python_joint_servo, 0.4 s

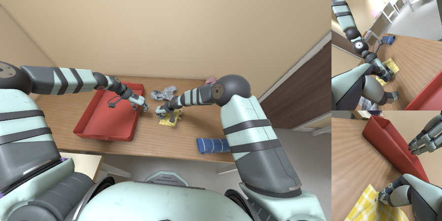R joints 110 -11 20 81 -16 -11 -56, 499 71 15, -1 -3 -100, 24 97 -3, 0, tips 13 33 105, 19 37 104, 5 42 107, -8 34 54. L joints 128 37 25 100 7 -39 -104, 477 183 120, 0 0 -100, -2 100 0, 35, tips 13 -16 104, 20 -63 105, 6 -63 105, -8 -34 55. Torso joints 716. Base. Head 5 55. Camera 126 8 638, 57 5 -82, 9 -100 0
right.servo_j([1.921, -0.189, 0.344, 1.414, -0.277, -0.194, -0.978])
right.gripper.move(0.000)
right.move_thumb(0.013, 0.033, 0.105)
right.move_index(0.019, 0.037, 0.104)
right.move_middle(0.005, 0.042, 0.107)
right.move_ring(-0.008, 0.034, 0.054)
left.servo_j([2.239, 0.650, 0.428, 1.740, 0.123, -0.682, -1.813])
left.gripper.move(0.035)
left.move_thumb(0.013, -0.016, 0.104)
left.move_index(0.020, -0.063, 0.105)
left.move_middle(0.006, -0.063, 0.105)
left.move_ring(-0.008, -0.034, 0.055)
torso.move(0.716)
base.move(0.000, 0.000, 0.000)
head.move(0.088, 0.961)

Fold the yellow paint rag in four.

right.servo_j([1.926, -0.190, 0.346, 1.416, -0.274, -0.199, -0.973])
right.move_thumb(0.015, 0.056, 0.095)
right.move_index(0.017, 0.031, 0.101)
right.move_middle(0.003, 0.028, 0.099)
right.move_ring(-0.008, 0.034, 0.050)
left.servo_j([2.238, 0.650, 0.428, 1.738, 0.123, -0.683, -1.813])
left.move_thumb(0.012, -0.015, 0.104)
left.move_index(0.020, -0.062, 0.105)
left.move_middle(0.005, -0.063, 0.105)
